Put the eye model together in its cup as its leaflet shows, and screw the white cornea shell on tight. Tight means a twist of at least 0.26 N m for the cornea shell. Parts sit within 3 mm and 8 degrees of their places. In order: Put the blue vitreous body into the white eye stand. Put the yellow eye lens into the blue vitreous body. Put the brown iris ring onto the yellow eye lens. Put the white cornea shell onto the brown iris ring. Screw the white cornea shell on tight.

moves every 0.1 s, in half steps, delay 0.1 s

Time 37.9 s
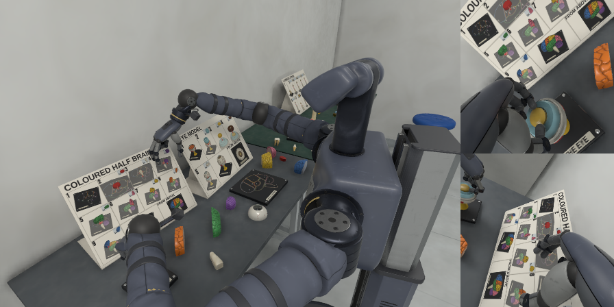C528 R436614469500600500413500450069t515505624i524588625m506589625r490540566l479540559e525591513 L429654386500600500570500428017t517476607i517432607m506455563r490458556l478459551e475598294

Li499493501m500501506r500501506l501502506
R502500499 L500496500t500503500m500500506r500501505
R512500493500506500500 L502482501m500500508r500500508l501501507
R527500484500514500500 L508464500500494500500t500498499i500502499m500500506r500500505l500500503
R548498473500524500500e531486523 L525448500502482501500t500495499i501506498m500500502r500500502l500500501
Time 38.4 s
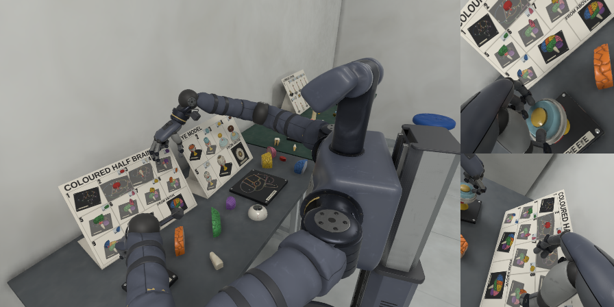C528 R438614468500600500412500453069t515505624i524588625m506589625r490540566l479540559e527591515 L429652386500600499570499429026t516482607i516425608m506456572r490460564l479461558e475597294

R561498466500530500500 L541442502500472500500t500499500i500501500m500500501r500500501l500500501
R565498465500532500500 L549450502500466500500t500498500i500502500r499500500l501500500
R560500468500530500500 L547464502500466500500t500502501i500499501r500500501l500500501
R544502474501524498500 L539476502500472500500t500499500i500502500r500500499l500500499
R527500482499516498500 L526484503498480499500i500499500r500500501l500501500
